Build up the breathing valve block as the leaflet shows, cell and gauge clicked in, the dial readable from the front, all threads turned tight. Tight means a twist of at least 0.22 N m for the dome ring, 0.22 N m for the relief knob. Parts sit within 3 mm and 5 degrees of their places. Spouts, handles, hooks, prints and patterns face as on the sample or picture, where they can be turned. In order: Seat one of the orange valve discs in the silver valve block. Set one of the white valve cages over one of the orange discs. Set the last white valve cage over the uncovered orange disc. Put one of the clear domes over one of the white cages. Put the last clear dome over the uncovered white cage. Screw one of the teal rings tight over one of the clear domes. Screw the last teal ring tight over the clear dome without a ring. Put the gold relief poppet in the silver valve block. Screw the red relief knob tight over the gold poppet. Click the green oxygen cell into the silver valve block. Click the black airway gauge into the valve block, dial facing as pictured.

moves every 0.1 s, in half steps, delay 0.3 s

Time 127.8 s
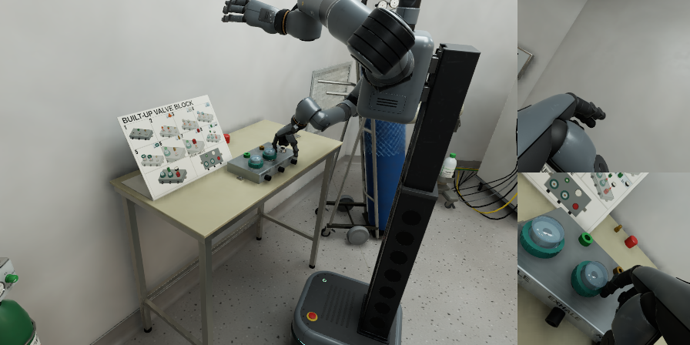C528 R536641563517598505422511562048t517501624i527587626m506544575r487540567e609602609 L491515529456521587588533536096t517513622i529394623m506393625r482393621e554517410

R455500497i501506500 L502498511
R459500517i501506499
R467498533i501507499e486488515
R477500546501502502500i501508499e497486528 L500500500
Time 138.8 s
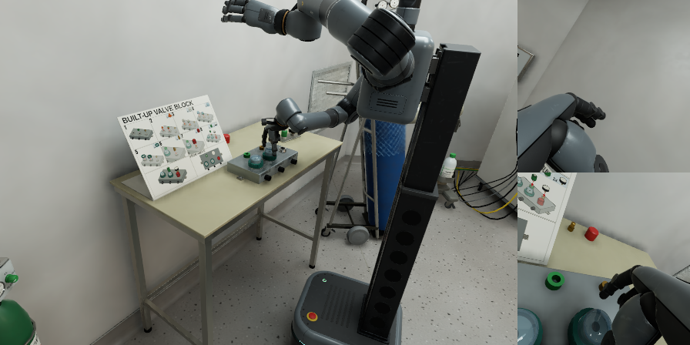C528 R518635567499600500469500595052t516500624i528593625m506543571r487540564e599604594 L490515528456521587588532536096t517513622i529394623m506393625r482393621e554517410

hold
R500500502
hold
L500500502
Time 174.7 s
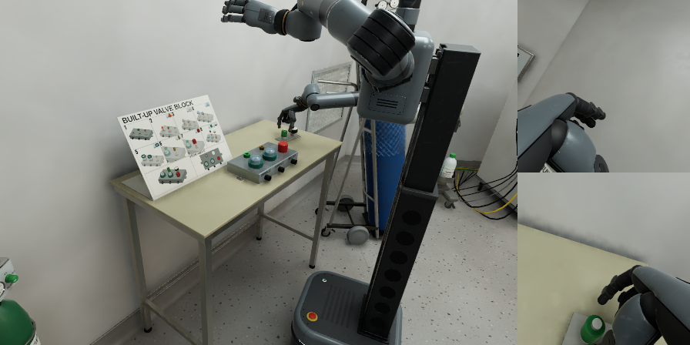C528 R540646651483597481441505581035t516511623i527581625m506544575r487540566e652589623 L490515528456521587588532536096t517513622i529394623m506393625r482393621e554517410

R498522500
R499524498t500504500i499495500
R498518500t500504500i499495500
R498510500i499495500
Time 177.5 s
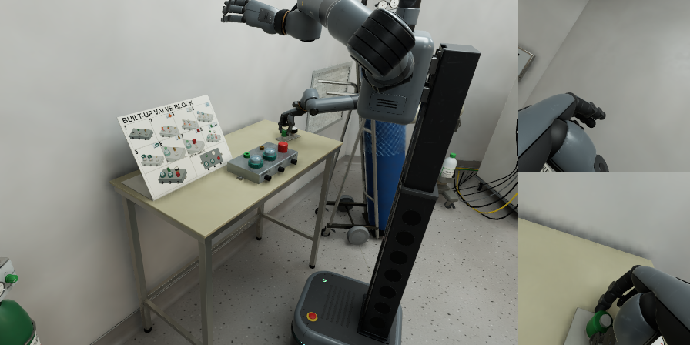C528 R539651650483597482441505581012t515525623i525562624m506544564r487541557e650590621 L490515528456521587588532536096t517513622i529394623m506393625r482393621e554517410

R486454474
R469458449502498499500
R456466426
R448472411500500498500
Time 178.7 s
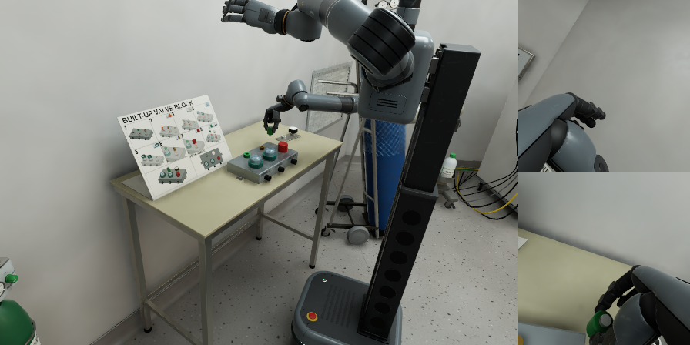C528 R518634611487598484441505581012t515525623i525562624m506545563r486542556e630599617 L490515528456521587587532536096t517513622i529394623m506393625r482393621e554517410

R446490409500500498500e420506456
R446494409500500498500e423502454
R449500414500500498500e429498454
R458508428
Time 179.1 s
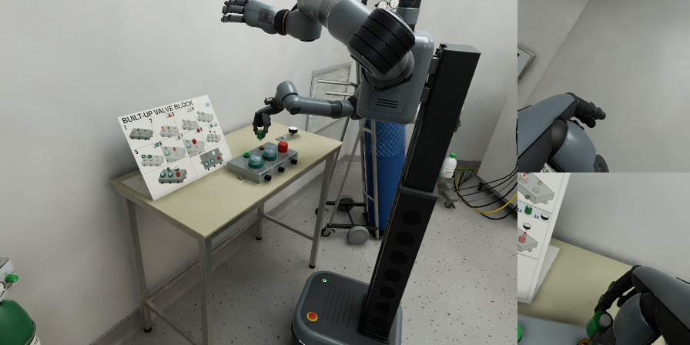C528 R506632590489598485441506581012t515525623i525562624m506545563r486542556e613603609 L490515528456521587587532536096t517513622i529394623m506393625r482393621e554517410

R468516445
R482520465e477494486
R492516484e487494503
R499510498e495496505
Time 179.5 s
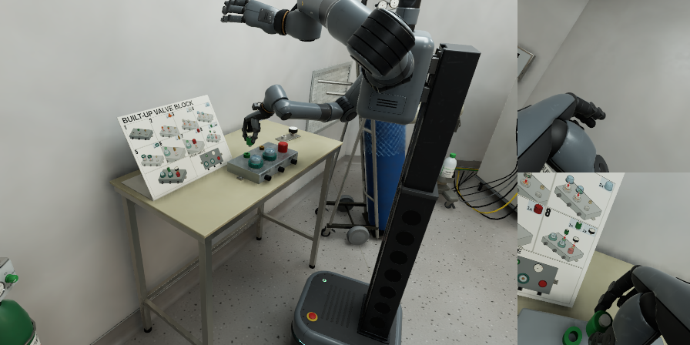C528 R496632573491598486441506581013t516525623i525562624m506545563r486542556e597602599 L489515528456521587587532536096t517513622i529394623m506393625r482393621e554517410

hold
hold
hold
hold
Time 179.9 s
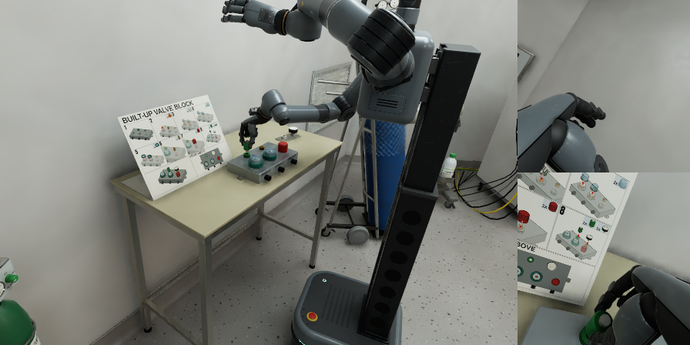C528 R494635569490598485441506581013t516525623i525562624m506545563r486542556e594601597 L490515528456521587587532536096t517513622i529394623m506393625r482393621e554517410

hold
R502504500498500501500
R502508500497500505500
R502508500
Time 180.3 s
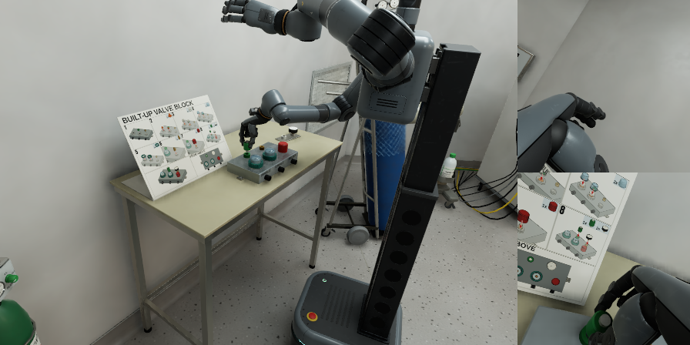C528 R494635569490598485441506581013t516525623i525562624m506545563r486542556e594601597 L490515528456521587588532536096t517513622i529394623m506393625r482393621e554517410

R500508500
R500514500
R500518500
R500514500
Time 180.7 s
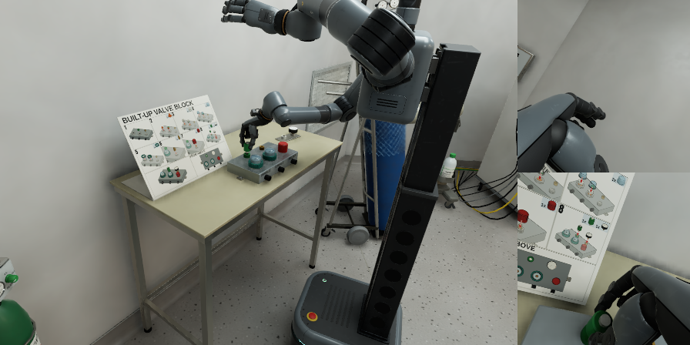C528 R494637569488598484441506581013t516525623i525562624m506545563r486542556e596602598 L490515528456521587588532536096t517513622i529394623m506393625r482393621e554517410

R500510500
hold
hold
hold
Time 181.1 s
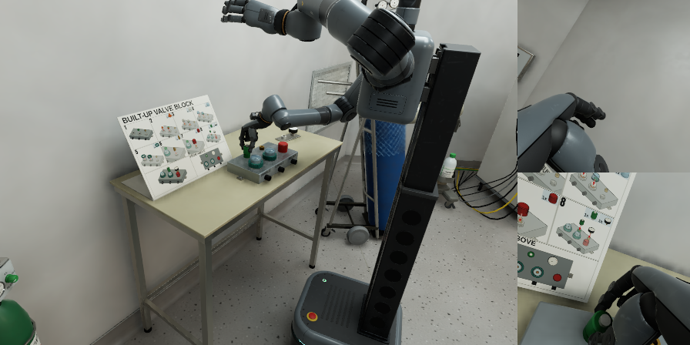C528 R494640569488598484441506581013t516525623i525562624m506545563r486542556e596602597 L490515528456521587588532536096t517513622i529394623m506393625r482393621e554517410

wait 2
R500506500
R500510500
R502514500
R502520500
R500522500
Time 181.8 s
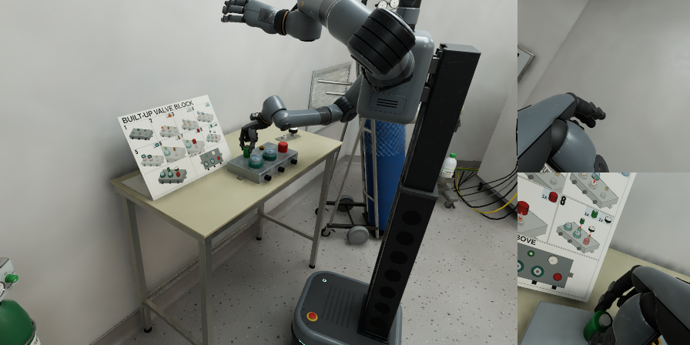C528 R494641569488598484441506581013t516525623i525562624m506545563r486542556e596602597 L490515528456521587588532536096t517513622i529394623m506393625r482393621e554517410

R501522502
Rt503527491
hold
hold
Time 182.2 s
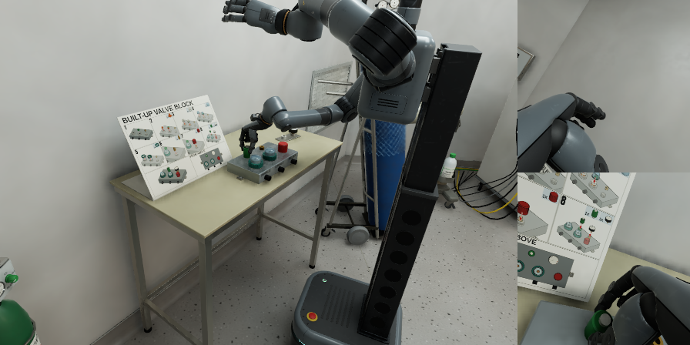C528 R494641569487598484441506581012t516525623i525562624m506545563r486542556e597603597 L490515528456521587587532536096t517513622i529394623m506393625r482393621e554517410

hold
R501512502
R501504502
R500500502
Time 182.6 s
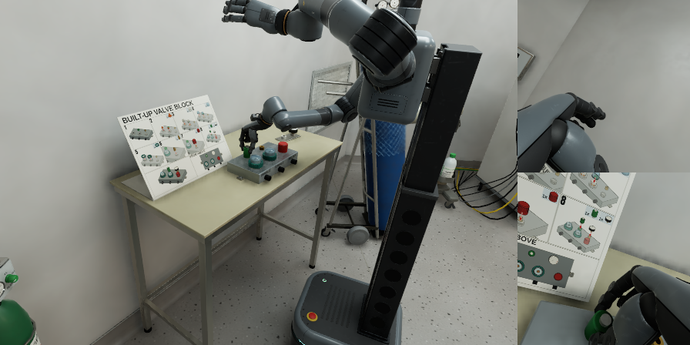C528 R494641569487598483441506581012t515525623i525562624m506545563r486542556e597603597 L490515527456521587587532536096t517513622i529394623m506393625r482393621e554517410

R501496502
hold
hold
R501496502t504521494i499480492
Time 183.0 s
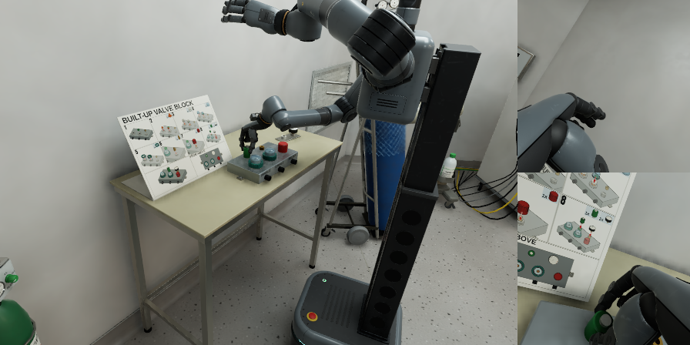C528 R494641569488598483441506581012t515525623i525562624m506545563r486542556e597603597 L490515528456521587588532536096t517513622i529394623m506393625r482393621e554517410

R501494502t501507499i499493498
Rt500499500i500501500
Rt500499500i500501500
Rt500499500i500501500
R500496500t500499500i500502500
R502486500t501495500i501506500m500500502r500499502
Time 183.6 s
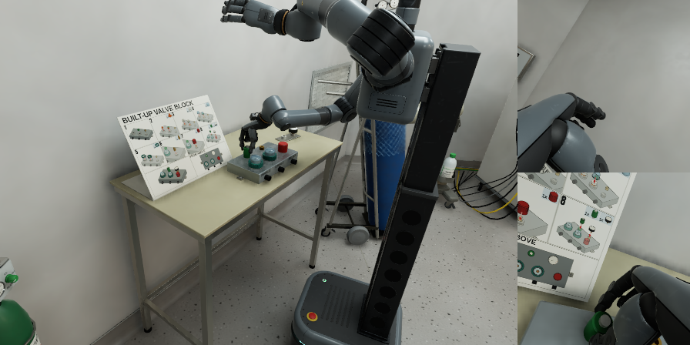C528 R494640569488598484441506581016t515522623i525564625m506545563r486542556e597603597 L489515528456521587588532536096t517513622i529394623m506393625r482393621e554517410

R503474503t501489500i501513500m500499506r500499505
R507464512t502486500i502517500m500498507r500500506e503496515
R517462525t501485500i501517500m500499507r500499506
R534472547498504501500t501491500m500500506r500499505
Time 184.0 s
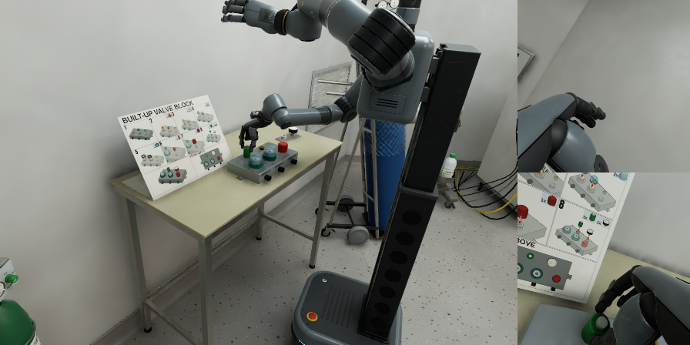C528 R495637570488598484441506581023t515518623i526571625m506544565r487541558e597602597 L490515528456521587588532536096t517513622i529394623m506393625r482393621e554517410

R551486570497508505500i501506500r500499504
R560496583496510509500e584506543
R563504587495512511500e593500541
R565510588495514511500e597496534
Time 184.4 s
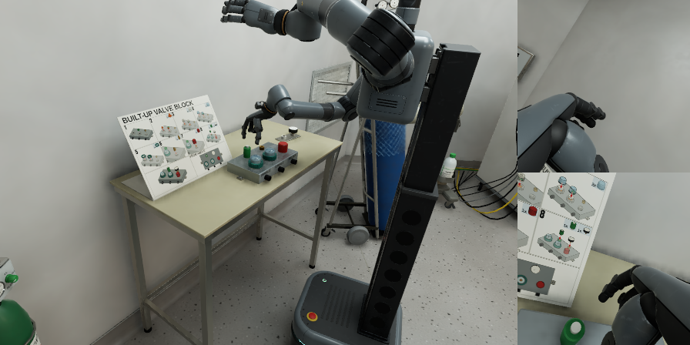C528 R500631577486598483443506582044t516504623i527587625m506543573r487541565e600603601 L489515528456521587588532536096t517513622i529394623m506393625r482393621e554517410

R563512587495516513500m500500501e599492526
R563512587493516513500e596488521
R563512587493514511500e593482516
R563512587495514511500e590476512
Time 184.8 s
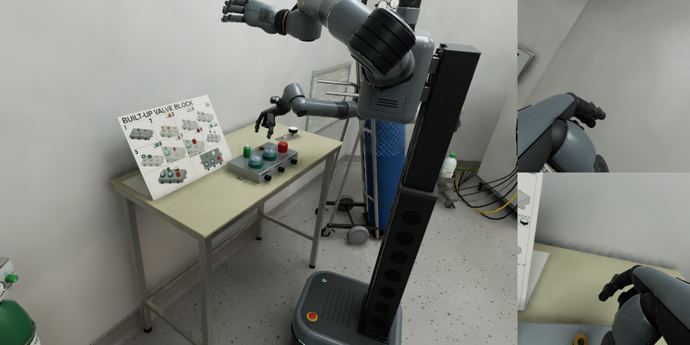C528 R515633599475595481452505588046t516504623i527588625m506543574r487541566e625602611 L490515528456521587588532536096t517513622i529394623m506393625r482393621e554517410

R563512587495516511500e585472504
R563514587495516511500e580472501
R562514585495514513500e575470498
R562512585495514513500e570470492
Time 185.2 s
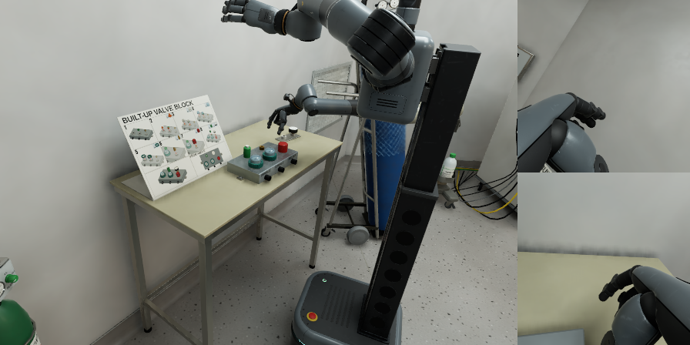C528 R528635619464591479462506592046t516504623i527588625m506543575r487541566e645597614 L490515528456521587588532536096t517513622i529394623m506393625r482393621e554517410

R563512587495516511500e560472490
R563514589495516511500e552474488
R561516587495514511500e544476488
R556520584495514511500e533480490
